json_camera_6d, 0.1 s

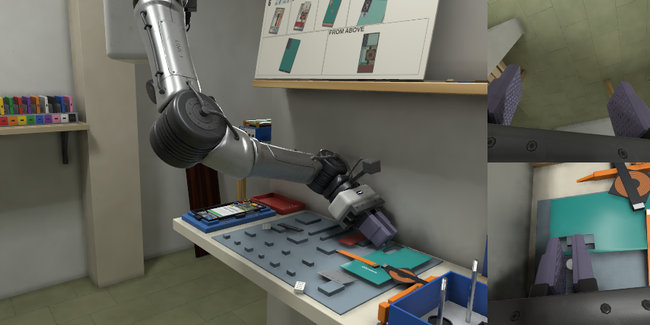R 264 137 746, 54 67 -50, -76 14 -63, 11. L -140 -21 1382, -1 98 21, -11 -21 97, 94. Base. Camera 314, 1 -98 -21
{"right": {"position": [0.264, 0.137, 0.746], "rotation": [0.356, -0.726, -0.588, -0.761, 0.140, -0.634], "gripper": 0.011}, "left": {"position": [-0.140, -0.021, 1.382], "rotation": [-0.993, 0.014, -0.114, -0.115, -0.206, 0.972], "gripper": 0.094}, "base": [0.000, 0.000, 0.000]}

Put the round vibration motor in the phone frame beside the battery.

{"right": {"position": [0.252, 0.123, 0.738], "rotation": [0.287, -0.640, -0.713, -0.813, 0.231, -0.534], "gripper": 0.008}, "left": {"position": [-0.140, -0.021, 1.381], "rotation": [-0.993, 0.014, -0.114, -0.115, -0.205, 0.972], "gripper": 0.094}, "base": [0.000, 0.000, 0.000]}
